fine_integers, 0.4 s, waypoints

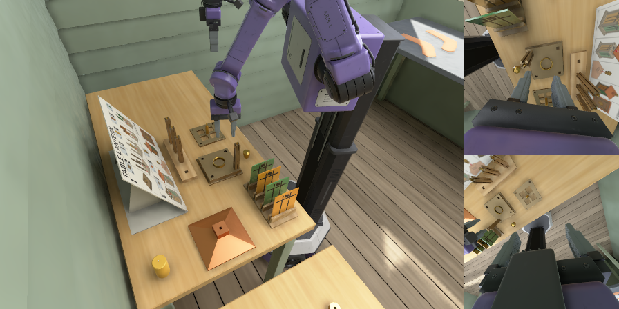R 396 -154 390, 0 0 -100, 0 -100 0, 94. L 374 133 201, 0 0 -100, 100 0 0, 42. Base. Camera 428 821 806, -8 -69 -72, -100 9 2
39579,-15440,38955,-31414,14,2,9400,37359,13281,20056,-22240,-22144,9,4238,0,0,0

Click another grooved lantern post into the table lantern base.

39506,-15416,38980,-31415,15,-10,9400,44362,11508,20694,-26946,-16177,-5,4238,14,0,-1
